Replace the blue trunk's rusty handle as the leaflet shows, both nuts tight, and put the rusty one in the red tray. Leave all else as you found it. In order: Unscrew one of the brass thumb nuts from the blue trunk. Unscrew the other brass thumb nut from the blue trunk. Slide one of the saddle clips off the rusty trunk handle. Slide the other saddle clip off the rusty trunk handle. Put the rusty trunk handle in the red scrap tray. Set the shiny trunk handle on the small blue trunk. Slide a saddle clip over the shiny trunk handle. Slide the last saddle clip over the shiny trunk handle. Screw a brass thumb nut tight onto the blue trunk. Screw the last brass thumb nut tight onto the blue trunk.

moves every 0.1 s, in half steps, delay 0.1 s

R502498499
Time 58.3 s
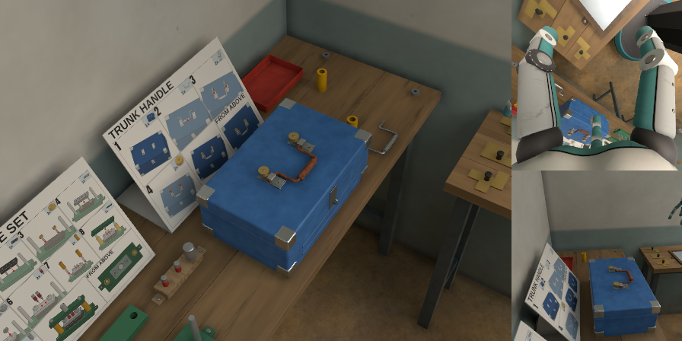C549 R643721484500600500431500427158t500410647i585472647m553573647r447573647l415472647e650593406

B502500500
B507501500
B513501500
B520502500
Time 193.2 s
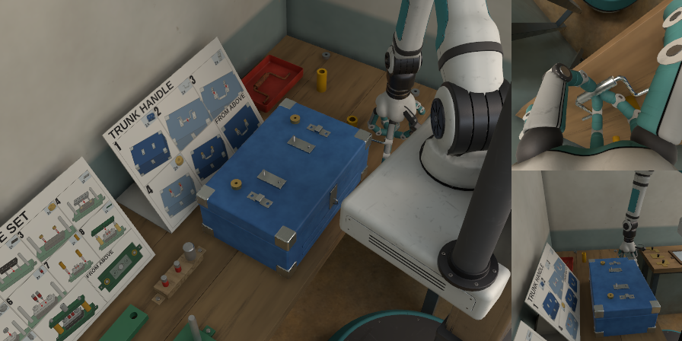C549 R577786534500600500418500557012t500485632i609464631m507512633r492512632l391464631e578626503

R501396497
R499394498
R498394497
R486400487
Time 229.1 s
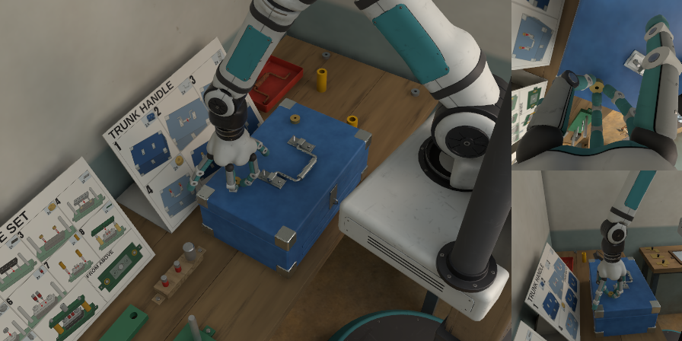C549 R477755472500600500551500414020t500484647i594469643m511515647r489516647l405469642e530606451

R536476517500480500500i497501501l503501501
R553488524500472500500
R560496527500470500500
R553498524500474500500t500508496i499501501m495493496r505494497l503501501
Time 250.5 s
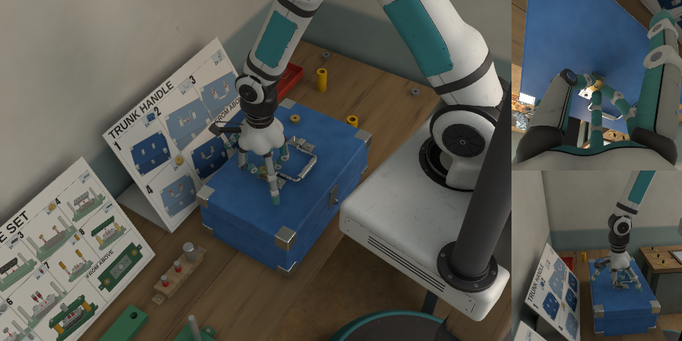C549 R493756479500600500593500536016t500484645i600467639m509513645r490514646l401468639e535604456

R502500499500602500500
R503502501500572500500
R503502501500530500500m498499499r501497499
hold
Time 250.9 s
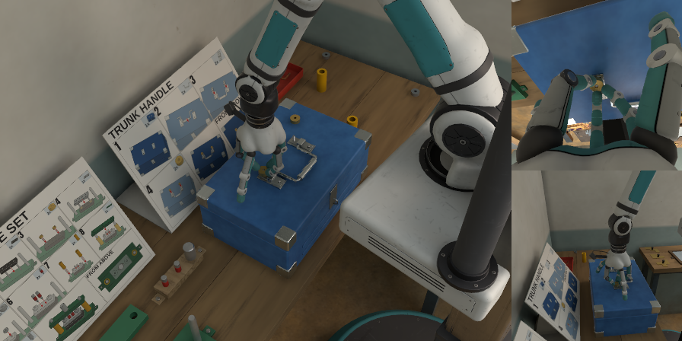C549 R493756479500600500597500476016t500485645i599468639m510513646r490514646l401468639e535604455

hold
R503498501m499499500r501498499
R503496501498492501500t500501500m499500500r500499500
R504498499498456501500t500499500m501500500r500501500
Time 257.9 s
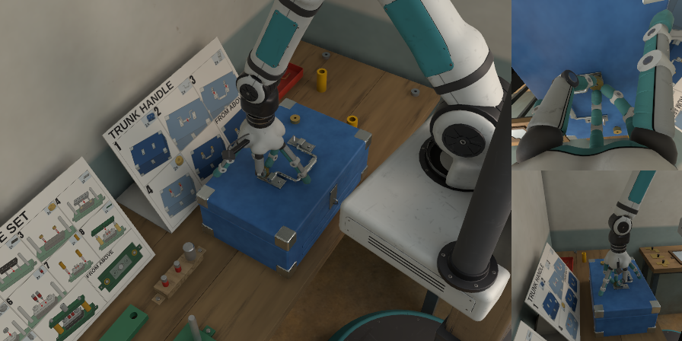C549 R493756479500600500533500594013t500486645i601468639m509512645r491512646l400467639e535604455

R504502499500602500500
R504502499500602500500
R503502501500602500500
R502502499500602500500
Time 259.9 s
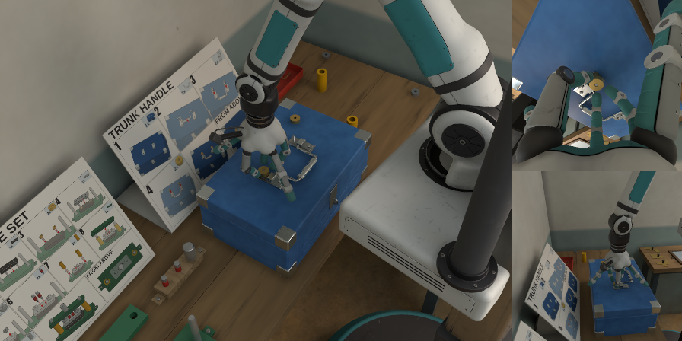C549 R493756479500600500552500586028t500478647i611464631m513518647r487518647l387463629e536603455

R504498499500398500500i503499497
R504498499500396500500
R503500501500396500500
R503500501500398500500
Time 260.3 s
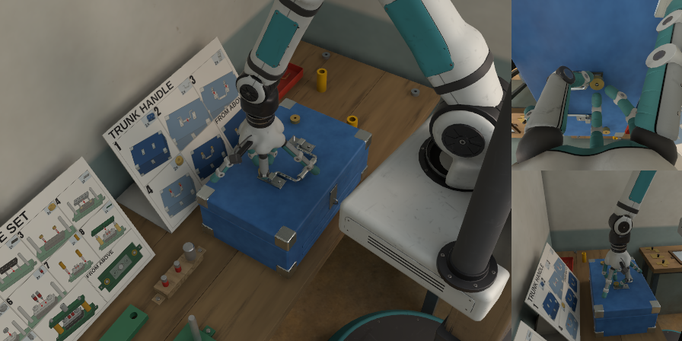C549 R493756479500600500476500597029t500478647i611464630m513518647r487518647l387463629e536603455

R502498499500398500500
R502498499500398500500
R503498501500398500500
R503498501500398500500
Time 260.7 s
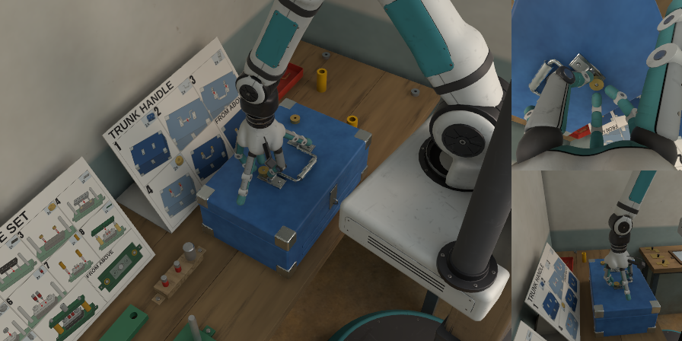C549 R493756479500600500415500553029t500478647i612463630m513518647r487518647l387463629e536603455

R503498501500398500500
R503498501500398500500
R503498501500398500500
R503498501500398500500
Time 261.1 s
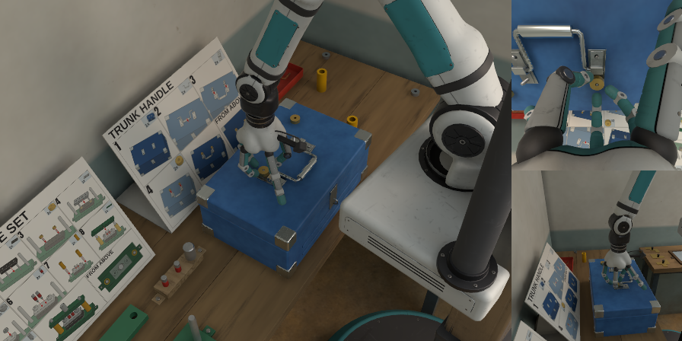C549 R493756479500600500402500479029t500478647i612463630m513518647r487518647l387463629e536603455

R503498501500398500500
R504500499500398500500
R504500499500398500500
R502498499500398500500
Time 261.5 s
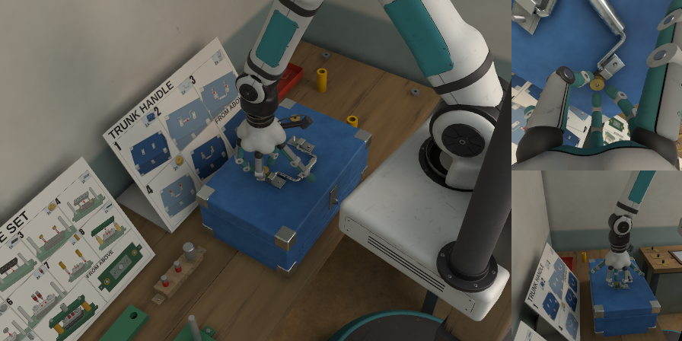C549 R493756479500600500445500417029t500478647i612463630m513518647r487518647l387463629e536604455

R502498499501398502500
R503500501501398502500
R503500501500398500500
R503500501500398500500
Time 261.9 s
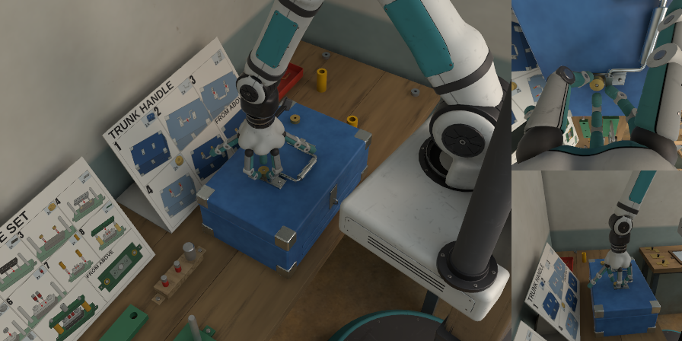C549 R493756479500600500519500402029t500478647i612463630m513518647r487518647l387463629e535604455

R503502501500398500500
R504502499500408500500
R503500501500444500500
hold
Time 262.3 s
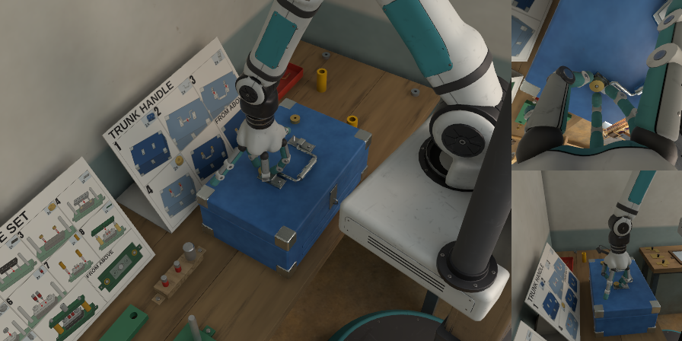C549 R493757479500600500573500431029t500478647i612463630m513518647r487518647l387463629e535604456

hold
Rt500501500i501500499m499499500
Rt500504500m497496500r502497500
Rt500505500m497495500r503496500
Rt500505500m496495500r503496500
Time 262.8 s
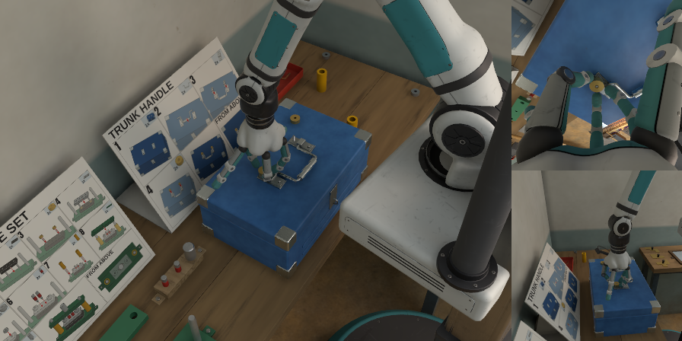C549 R493757479500600500573500432025t500480647i611464631m512516647r488517647l387463629e535604456

Rt500505500m496495500r503496500
Rt500501499m498498499r501499499
Rt500506496i501500499m496495496r503495497l502500501
Rt500510494i498501502m494492494r506492495l505501504
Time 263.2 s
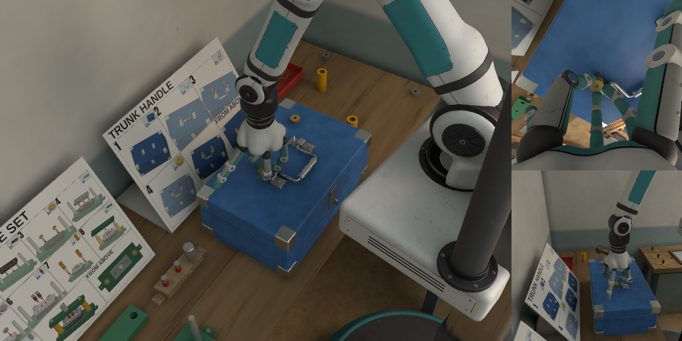C549 R493756479500600500573500432020t500482647i611464631m510514648r489515647l387463629e535604456

Rt500512493i495502504m493490493r507491494l506502505
R503498501501526502500t500511494i493502505l506502505
R503498501501568502500t500508496i493502505m494492495r506493495l506502505
R502500499498594501500t500501500i494502504m496496497r503497498l506502505
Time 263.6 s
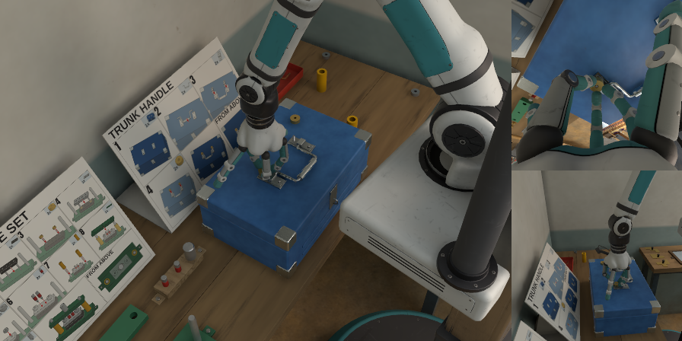C549 R493756479500600500562500422011t500488643i604466636m509511645r491512645l393465634e535604455

R501502502498602501500t500500501i495502504m498499499r501499500l506502504
R501502502500602500500t500501500i496501502m497499499r501499500l505502503
R503502501500602500500t500502499m496498498r501498499
R503502501500604500500m496497498r501497498l503501502
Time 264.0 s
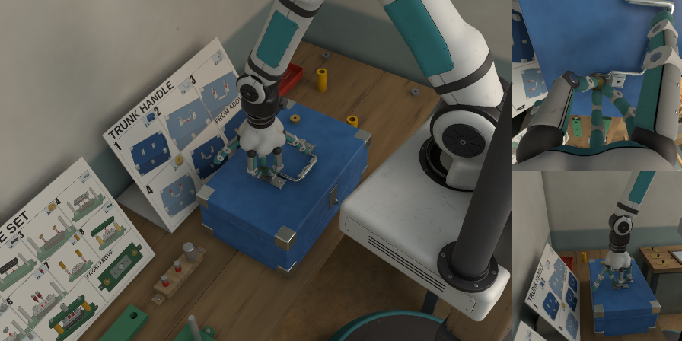C549 R493756479500600500492500400011t500488644i599468640m509510645r492512645l400468639e535604455

R503502501500604500500t500503498i498501501r502497498l503501502
R503502501500602500500t500504497i497501502m495496497r503496497l504501503
R503502501500602500500t500505497i496501503m495495497l505501503
R503502501500604500500t500506496i495501503m494494496r504495497l505502503
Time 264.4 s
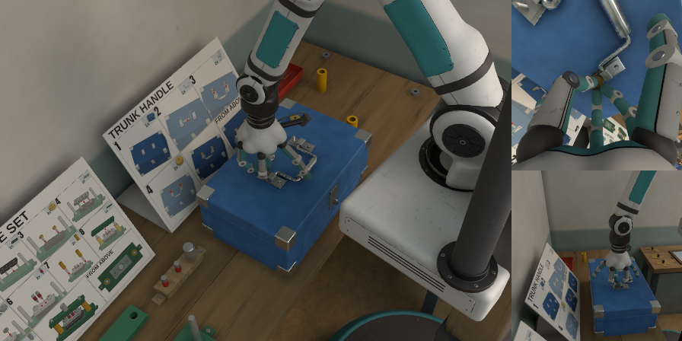C549 R493756479500600500425500434011t500488644i596469641m509510645r492512644l403469641e535604455

R504502502500604500500i495502503
R504502502500604500500l504501502
R504502502500604500500i497501501l503501501
R504502502500602500500i498501501l503501501
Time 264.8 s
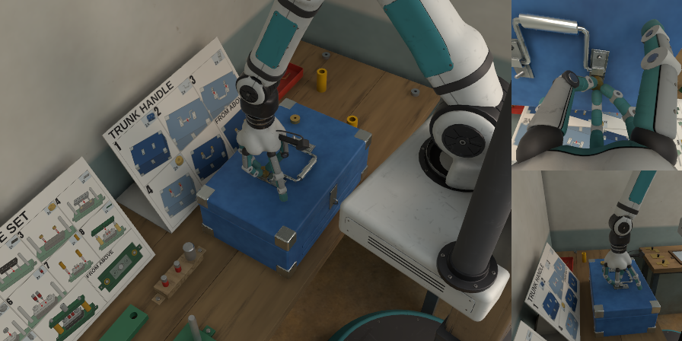C549 R493756479500600500400500506010t500488644i591470644m509510645r492511644l408470644e535604455

R506502501500602500500
R504502499500604500500
R504502499498604501500
R504502499498602501500
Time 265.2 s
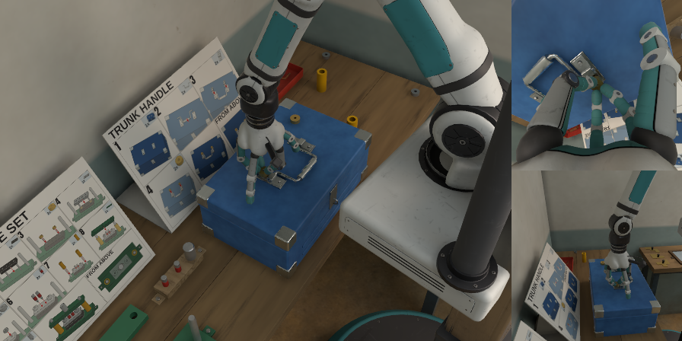C549 R492756479500600500432499573010t500488644i590471645m509510645r492511644l411471645e535604455

R504500499499602498500
R504500499499602498500
R504502499500576500500
R504502499500536500500
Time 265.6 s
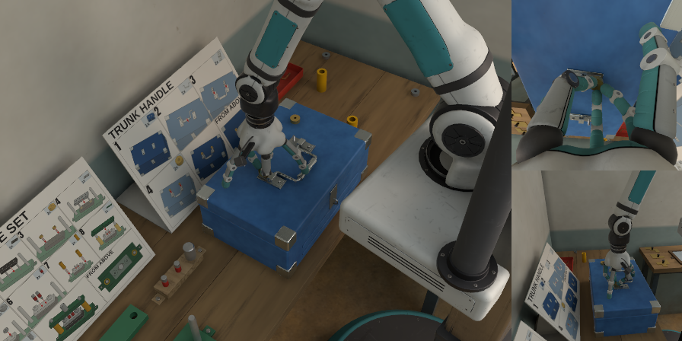C549 R493756479500600500500500600010t500488644i590471645m510510645r493512644l411471645e535604455

hold
hold
R503498501
hold
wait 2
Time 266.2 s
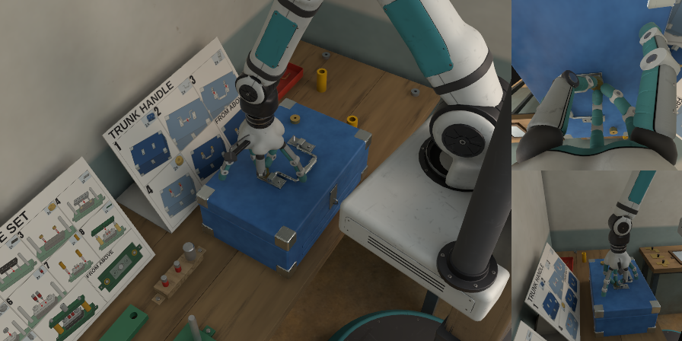C549 R493756479500600500508500600011t500488644i590471645m510509645r493512644l411471645e535604455

Ri499500500
Rt500503498i505498497m495498497r501497498l495498498
Rt500496501i513495492m499504500r497502501l485495491
Rt500491502i518494489m502508501r494506502l483494489
Rt500490503i517495489m504509502r494507503l482494487
Rt500491503i513496490m505508502r496505502l487496490
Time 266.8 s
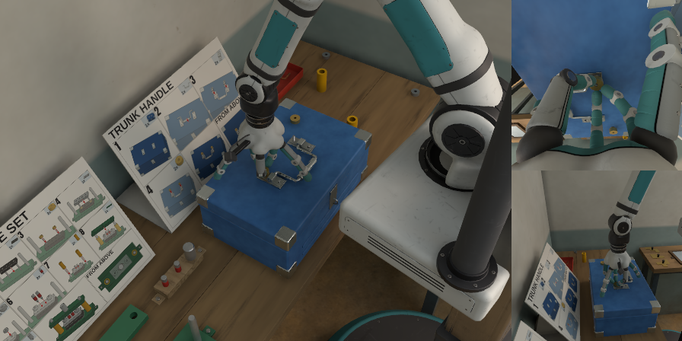C549 R493756479500600500508500600022t500480646i606466635m511515646r489516646l395466635e535604455

Rt500496501m502503501l493498494
Rt500499500r499501500l497499497
hold
R503500501500494500500t500501500
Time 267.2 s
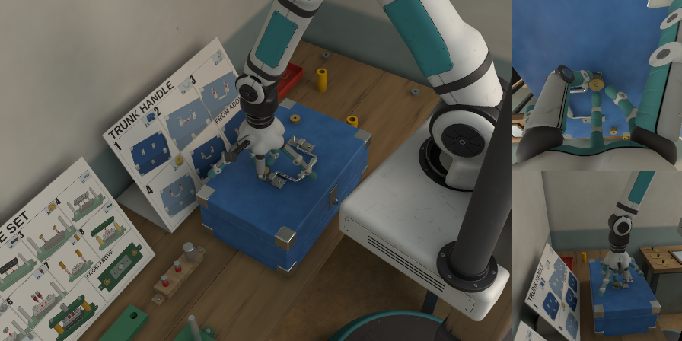C549 R493756479500600500508500600029t500477647i613464630m513518647r487518647l388464629e535604455

R504502499500486500500
R503500498501484502500
R502500499501484502500
R503502501500490500500
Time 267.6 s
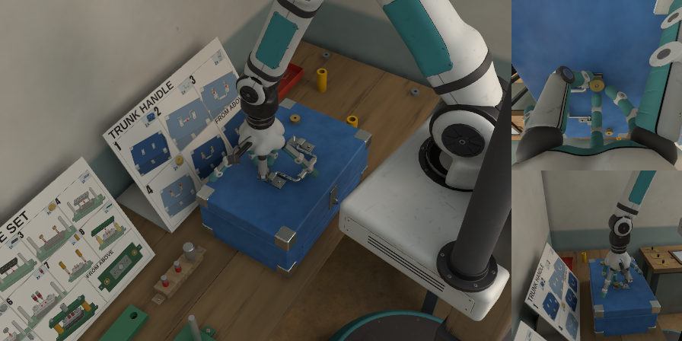C549 R493757479500600500497500600029t500478647i613464629m513518647r487518647l387463629e535604455

R503504501
R503504501
hold
hold
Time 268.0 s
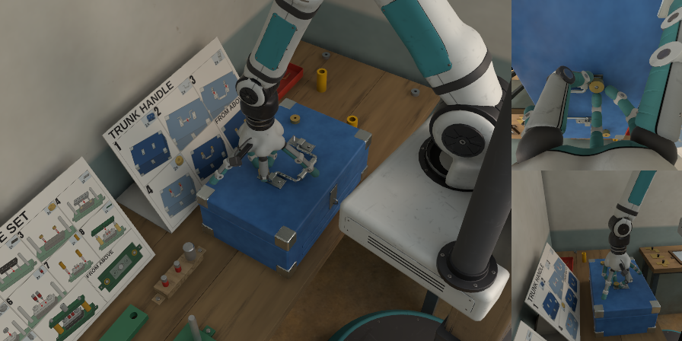C549 R493758479500600500496500600029t500478647i613464629m513518647r487518647l387463629e534605456

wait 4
Rt500504500m498497500r502497500
Rt500505500m497496500r503496500
Rt500505500m497496500r503496500
Rt500505500m497495500r503495500
Rt500501500m499499500r503495500
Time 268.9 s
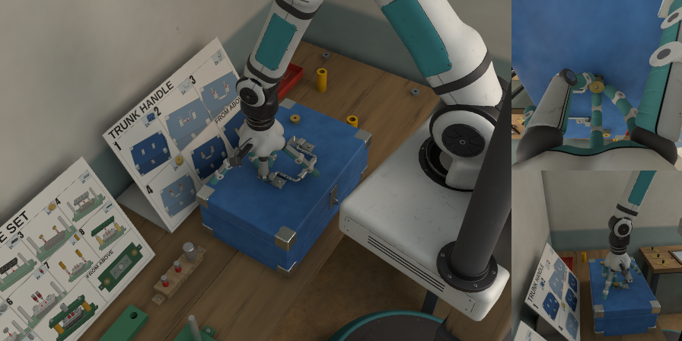C549 R493758479500600500496500600021t500482647i613464629m511515647r489515647l387463629e534605456

Rt500506497m496495497r503495497l501500501
Rt500516490i497501502m491488491r509489491l504501503
Rt500525483i494502505m486482485r513482485l506502505
R503498501498516501500t500526482i494502505m486481485r514481485l506502505
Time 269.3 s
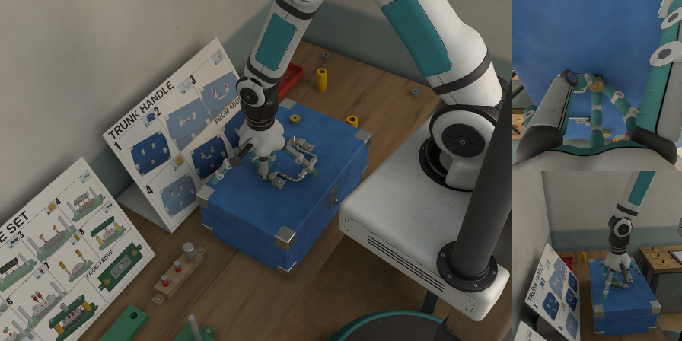C549 R493758479500600500496500600018t500483646i610465632m510514646r490514646l390464631e534605456

R503496501498544501500i494502505l506502505
R503496501500564500500i494502505l506502505
R501496502500570500500t500524483i494502505m484483485r511481486l506502504
R501496502500570500500i494502504m482484485l506502504
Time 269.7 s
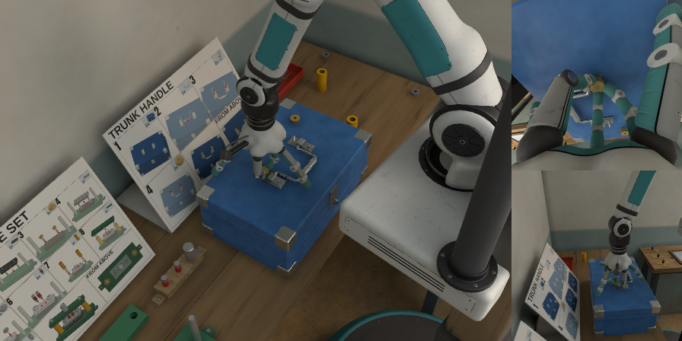C549 R493758479500600499536501593017t500484646i603467637m513512646r493514646l397466637e534605456

R501496502501572502500i494502504m481484485l506502504
R501496502501556502500i494502504m480485485r508480486l506502504
R499496503500526500500i493502504m479485485l506502504
R499496503500508500500t501524484m478486485r507479487l506502504
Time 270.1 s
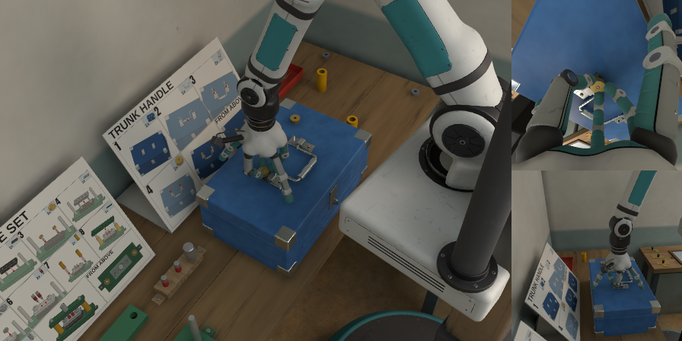C549 R493758478500600500568500573018t500484646i596469642m515511646r494515646l404469641e534605456

Rt501524484m477486485r506479487l506502503
Rt501524484i497501501l506502503
R503498501500500500500
Rt501524484i497501501r506478487
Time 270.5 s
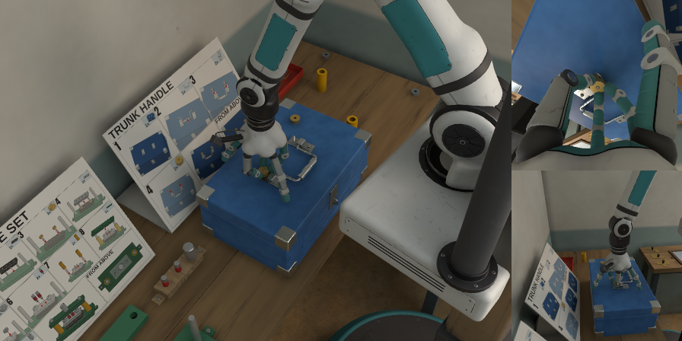C549 R493758478500600500568500573018t500484646i591470644m514512646r494515646l410471645e534605456

Rt501524484m476487484
Rt502524484r505478487
R503498501500500500500t502524484
Rt502524484m476486484
Rt502524484
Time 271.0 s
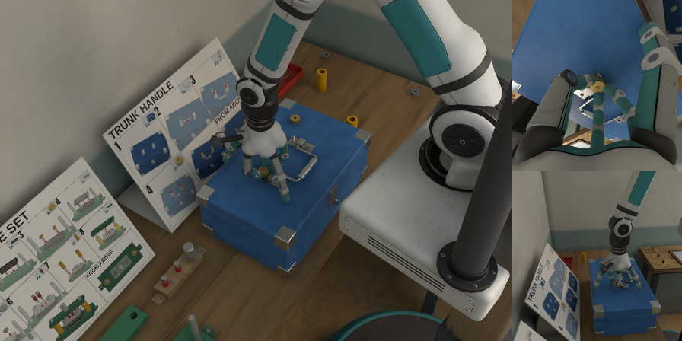C549 R493758478500600500567500574018t500484646i590471645m513513647r493515646l411471645e534605456

Rt502524484m476486484
Rt501517489m483488489r505484491
Rt500505498m495497498r501495498
Rt500499500m501500500r499500500
Rm500501500r499500500
Rr499500500
Rt500500499m499501499r499500499
Rt500497499m501503499r498502499
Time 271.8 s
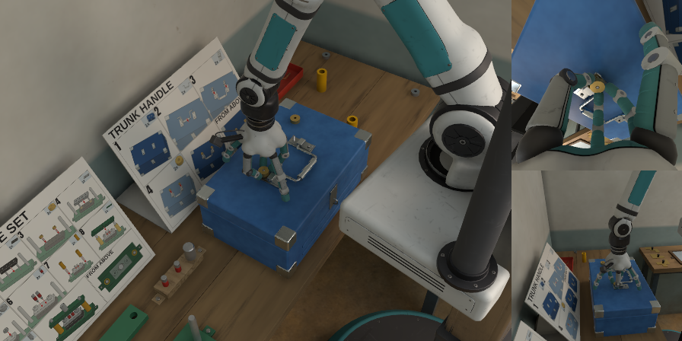C549 R493758478500600500568500573022t500481647i590471645m515514647r492517646l411471645e534605456

Rt500496499m501504499r497503499
hold
Ri509497495m500502500r497501500l491497495
Rt500500501i516495491m499501501r497500501l485495491
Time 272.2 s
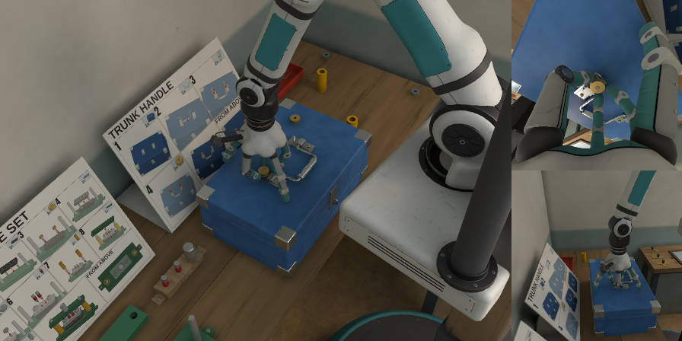C549 R493758478500600500568500573029t500477646i591471644m516518646r490519645l410471645e534605456

Rt500500501i516495490m498501501l484495490
Ri514495490r498500501l485495489
Ri509497492l489497492
hold
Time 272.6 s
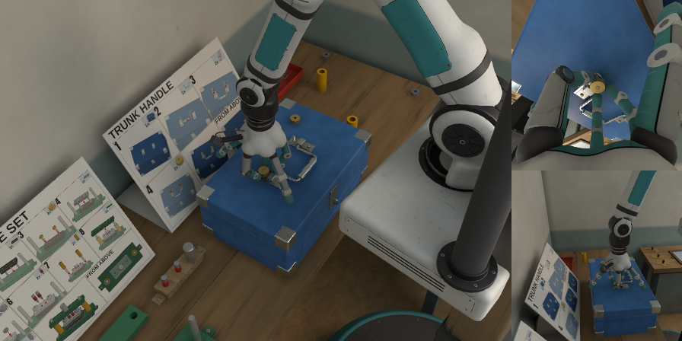C549 R493758478500600500568500573030t500477647i609465633m514519647r487519646l392465633e534605456

R503498501501492502500i504499497m499500500r500499500l496499497
R503498501501456502500
R501496502500418500500
R501496502500400500500l500500499
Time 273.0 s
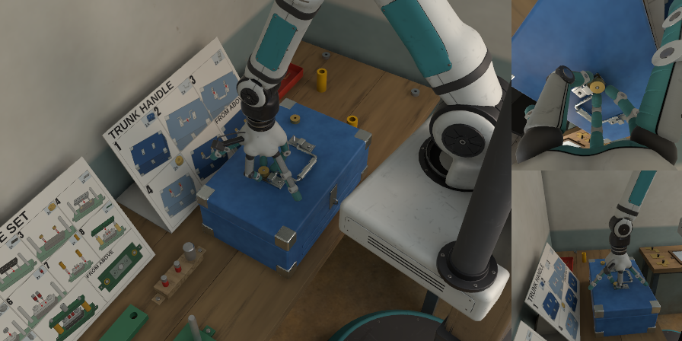C549 R493758479500600500541500591029t500477647i613464629m513519647r487518646l388464630e534605456

R501498502500402500500
R503498501500438500500
Rl496499496
Rl496499496
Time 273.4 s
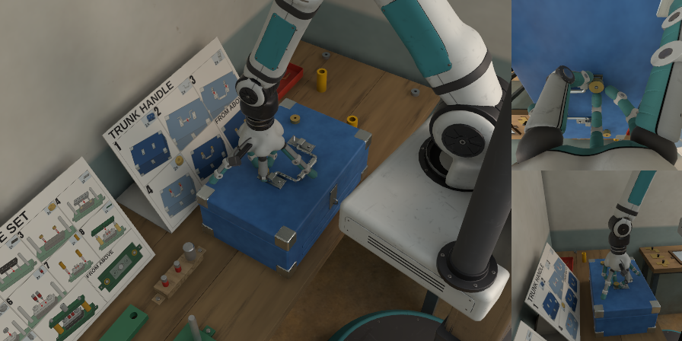C549 R493757479500600500496500600029t500477647i613464629m513519647r487518646l391465633e534605456

R503498501498500501500
Rl496498496
hold
Rt500502500m499498500r501499500l497499497
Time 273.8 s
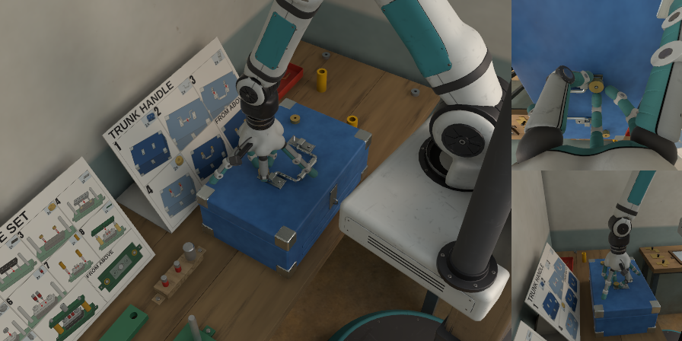C549 R493757479500600499495501600029t500477647i613464629m513519647r487518646l389464631e535605456

Rt500505500m497495500r503496500
hold
Rt500505500m496495499r503496500
Rt500500499m496495500r503496500
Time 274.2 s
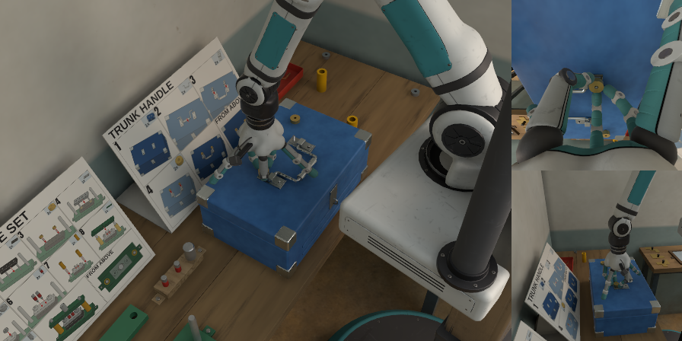C549 R493757479500600499496501600021t500481647i613464629m511515647r489515647l390464632e535605456

Rt500509495i498500502m495493495r504494496l499499499
Rt500517490i495501504m491487491r509488491l501500501
R504500499t500524485i494502505m488483486r512483487l505501504
R504498499500506500500i494502505r511484488l507502506
R504498499502534499500i494502505l507502506
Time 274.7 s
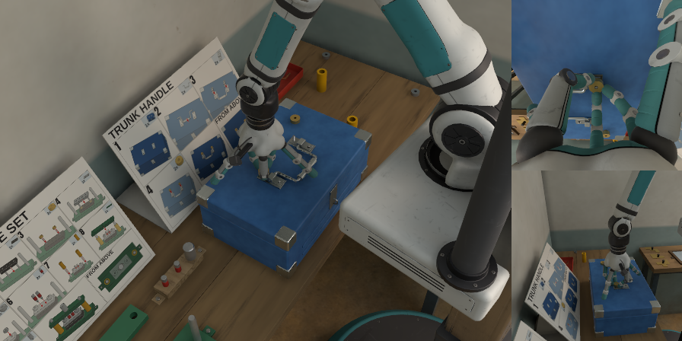C549 R493758479500600499496501600018t500482646i608465634m509514646r491514646l392465634e534605456

R504498499502564499500i494502505m489483488l506502505
R504498499500576500500i494502505m488484488
R504498499500574500500i494502504r507481488l503501502
R504498499500548500500t500521487m485487488r504479488
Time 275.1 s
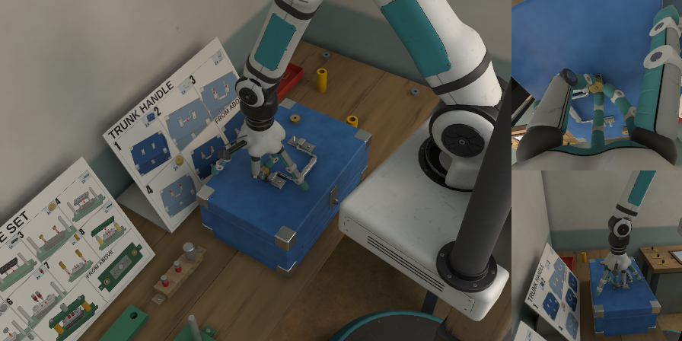C549 R493758479500600500540500591017t500484645i602467639m513510646r495517645l399467639e534605456

Ri498501501m483489489r502478489
Ri497501502m482490489r501477489l499500499
Ri496502503r500477489
Rt500516490i497501502m489491492r504483491l498499499
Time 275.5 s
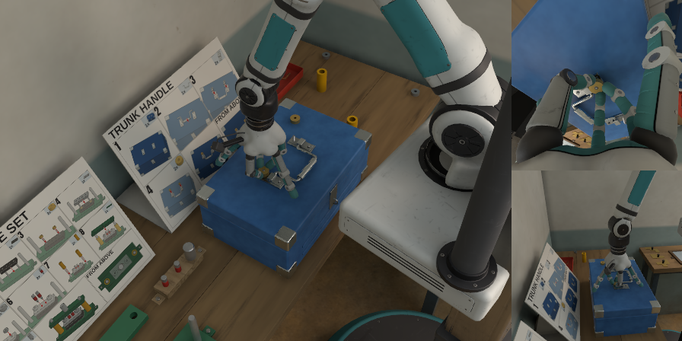C549 R492758479500600500552500585017t500483645i598468641m513509646r496517645l404469642e534605456

Rt500506497i500500499m495497498r500494498l498499499
Rt500499500i503499498m501500500r500501500l498499499
Rm500501500
Rt500499500r499500500
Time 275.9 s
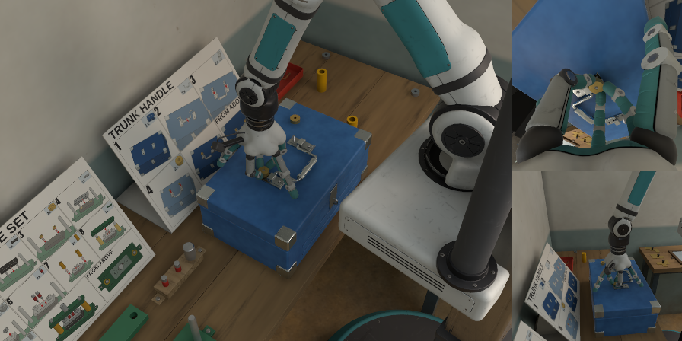C549 R493758479500600500553500585021t500482646i597469641m515509646r496519646l403468642e534605456

Rm499501500r498500500
R503498501t500497500i501500499m500504500r497502500l499500499
Rt500497499m500504499r496502499
Rr498502500
Rt500499500i504498497m501503500r497500500l496499497
